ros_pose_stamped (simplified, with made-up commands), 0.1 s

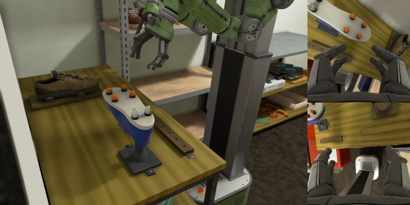R 344 -164 268, 37 32 -87, 0 -94 -34, 126, tips 18 -74 147, 18 74 147, -18 74 147, -18 -74 147. L 507 143 268, 50 -7 -86, 40 -87 30, 60, tips 19 38 147, 18 -38 147, -18 -37 146, -18 38 147. Base. Camera 872 879 538, -43 -77 -47, -88 47 2
right_pose: {position: {x: 0.3439, y: -0.1635, z: 0.2677}, orientation: {x: -0.967, y: 0.033, z: -0.185, w: 0.170}}
right_gripper: {position: 0.1261}
right_thumb: {thumb_x: 0.0184, thumb_y: -0.0738, thumb_z: 0.1467}
right_index: {index_x: 0.0184, index_y: 0.0736, index_z: 0.1467}
right_middle: {middle_x: -0.0184, middle_y: 0.0736, middle_z: 0.1467}
right_ring: {ring_x: -0.0184, ring_y: -0.0737, ring_z: 0.1467}
left_pose: {position: {x: 0.5069, y: 0.1430, z: 0.2676}, orientation: {x: 0.935, y: 0.239, z: 0.244, w: 0.099}}
left_gripper: {position: 0.0597}
left_thumb: {thumb_x: 0.0186, thumb_y: 0.0380, thumb_z: 0.1467}
left_index: {index_x: 0.0184, index_y: -0.0377, index_z: 0.1468}
left_middle: {middle_x: -0.0184, middle_y: -0.0375, middle_z: 0.1464}
left_ring: {ring_x: -0.0184, ring_y: 0.0379, ring_z: 0.1465}
base: {forward: 0.0000, left: 0.0000, turn_left: 0.000}

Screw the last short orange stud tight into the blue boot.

right_pose: {position: {x: 0.3437, y: -0.1636, z: 0.2678}, orientation: {x: -0.967, y: 0.033, z: -0.186, w: 0.170}}
left_pose: {position: {x: 0.4997, y: 0.1433, z: 0.2671}, orientation: {x: 0.923, y: 0.238, z: 0.283, w: 0.108}}
left_gripper: {position: 0.0602}
left_thumb: {thumb_x: 0.0182, thumb_y: 0.0374, thumb_z: 0.1462}
left_index: {index_x: 0.0184, index_y: -0.0389, index_z: 0.1465}
left_middle: {middle_x: -0.0184, middle_y: -0.0377, middle_z: 0.1464}
left_ring: {ring_x: -0.0184, ring_y: 0.0382, ring_z: 0.1465}
